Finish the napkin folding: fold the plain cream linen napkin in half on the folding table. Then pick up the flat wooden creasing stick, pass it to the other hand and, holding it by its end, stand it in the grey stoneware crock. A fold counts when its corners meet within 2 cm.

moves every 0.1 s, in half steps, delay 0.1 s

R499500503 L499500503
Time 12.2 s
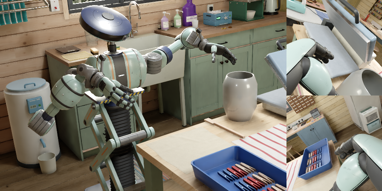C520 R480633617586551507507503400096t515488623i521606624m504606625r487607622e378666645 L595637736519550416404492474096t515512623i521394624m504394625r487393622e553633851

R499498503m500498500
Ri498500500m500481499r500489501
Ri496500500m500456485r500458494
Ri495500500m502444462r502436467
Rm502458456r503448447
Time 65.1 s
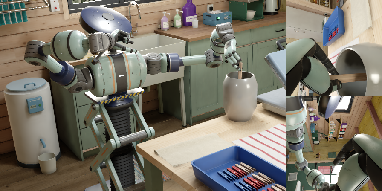C520 R483594663582544536480463591032t515514625i515579625m506544574r490541566e380593662 L606637697554580474543500590000t515464624i516443625m507456563r490457555e589647793

L499510503
L499510503
L499510503
L499510503
R497500504 L497498504
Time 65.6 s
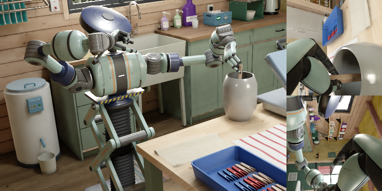C520 R483593663582544536480463591032t515514625i515579625m506544574r490541566e380593662 L606639697554580473543500590000t514464624i516443625m507456563r490457555e588648795

L499498503
hold
hold
Lt506472488
hold
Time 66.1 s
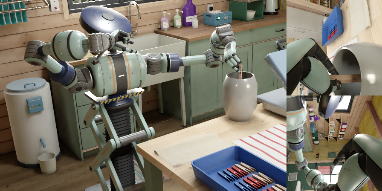C520 R483594663582544536480463591032t515514625i515579625m506544574r490541566e380593662 L606639697554580474543500590000t514464624i516443625m507456563r490457555e588648795

hold
L506500499
L514500493
L520500487
L524502485
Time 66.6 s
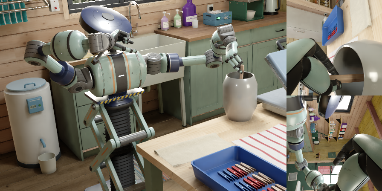C520 R483594663582544536480463591032t515514625i515579625m506544574r490541566e380593662 L609639695554580474544500590000t514464624i516443625m507456563r490457555e589648792

L526502484
L527502486
L523502488t507472487
L518502491
L509500495
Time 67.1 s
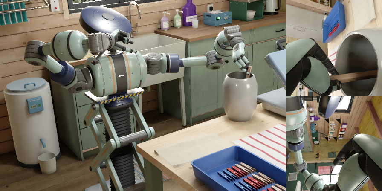C520 R483594663582544536480463591032t515514625i515579625m506544574r490541566e380593662 L616639691554580474544500590000t515464624i516443625m507456563r490457555e589649787

hold
hold
Lt505477491i504522490
Lt502491497i501509497
Lt500501500i500499500
hold
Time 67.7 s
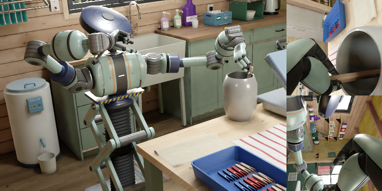C520 R483594663582544536480463591032t515514625i515579625m506544574r490541566e380593662 L616639691554580474543500590002t515465624i516442625m507456563r490457555e589649787

hold
Lt500501500i500500499
Lt501502500i500498500
Lt500506500i499494500m500500502r500501502
Lt500510500i499489500m500503504r500501505
